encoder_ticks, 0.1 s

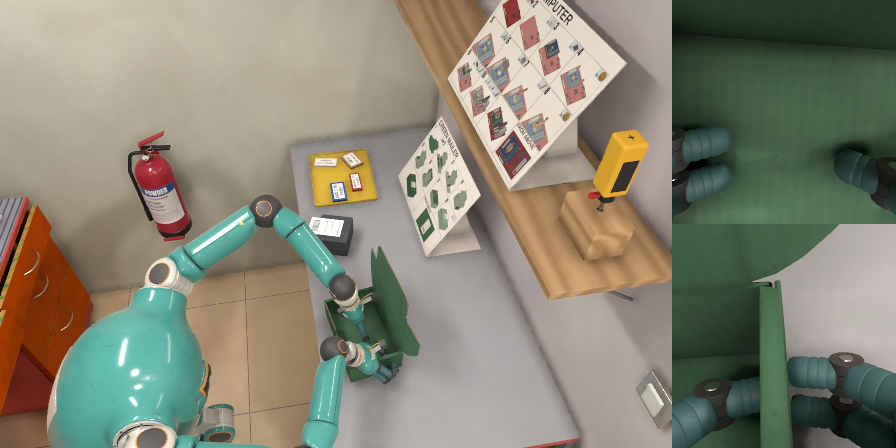R joints 105 38 -72 91 -140 73 -17, 669 15 30, 68 11 -72, 16 -99 0, 6, tips 0 -14 130, 12 9 130, -12 9 130. L joints 134 56 -116 92 -82 59 -18, 605 167 11, 21 7 -98, 21 -98 -3, 56, tips 0 36 134, 12 -36 136, -12 -37 136. Torso joints 359. Base. Camera 489 -702 1404, 5 68 -73, 99 -13 -5
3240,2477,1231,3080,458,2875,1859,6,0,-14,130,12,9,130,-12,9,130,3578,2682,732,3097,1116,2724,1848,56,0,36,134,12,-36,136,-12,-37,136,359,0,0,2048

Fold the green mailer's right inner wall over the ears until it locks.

3233,2472,1226,3072,439,2858,1860,0,0,-11,128,12,4,128,-12,7,129,3563,2685,728,3101,1105,2700,1850,58,0,37,135,12,-38,136,-12,-39,140,359,0,0,2048
